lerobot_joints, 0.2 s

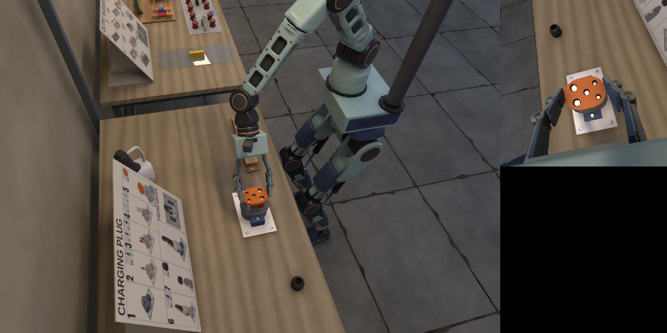R joints -32 36 -13 111 71 43 54, 454 333 118, 0 59 -81, 100 0 0, 75. Torso joints 390. Base. Camera 646 880 999, -18 -58 -79, -97 24 4
{"j1.pos": -32.3, "j2.pos": 36.0, "j3.pos": -13.1, "j4.pos": 111.3, "j5.pos": 70.9, "j6.pos": 43.3, "j7.pos": 54.0, "grip.pos": 55, "t1.pos": 389.5, "forward.pos": 0.0, "left.pos": 0.0, "turn_left.pos": 0.0}

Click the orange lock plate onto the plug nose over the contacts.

{"j1.pos": -32.1, "j2.pos": 36.5, "j3.pos": -12.8, "j4.pos": 111.2, "j5.pos": 71.3, "j6.pos": 43.1, "j7.pos": 53.4, "grip.pos": 48, "t1.pos": 389.5, "forward.pos": -0.1, "left.pos": 0.1, "turn_left.pos": 0.0}
